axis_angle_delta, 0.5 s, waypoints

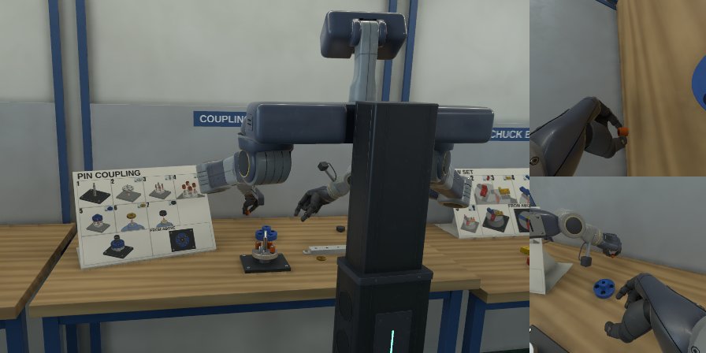R 503 -31 112, -3 60 -80, 100 6 0, 29, tips 15 16 125, 15 77 126, 6 44 74, -10 41 66, -21 39 59. L 770 96 56, 51 26 -82, -50 87 -3, 5, tips 15 -33 124, 15 -61 126, 7 -45 63, -10 -42 56, -22 -42 51. Base. Camera -901 463 548, 95 -24 -20, -24 -97 3

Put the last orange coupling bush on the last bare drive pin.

right position: -0.3 0.0 0.2; rotation: 0.11 -0.99 0.01 0.2; gripper: 2.8; thumb: 0.0 0.0 0.0; index: 0.0 0.0 0.0; middle: 0.0 0.0 0.0; ring: 0.0 0.0 0.0; little: 0.0 0.0 0.0
left position: -0.2 0.0 0.2; rotation: 0.31 -0.95 -0.02 0.3; gripper: 0.0; thumb: 0.1 -0.8 -0.2; index: 0.1 0.9 -0.3; middle: 0.0 0.0 0.0; ring: 0.0 0.0 0.0; little: 0.0 0.0 0.0
base: -6.6 0.5 0.1
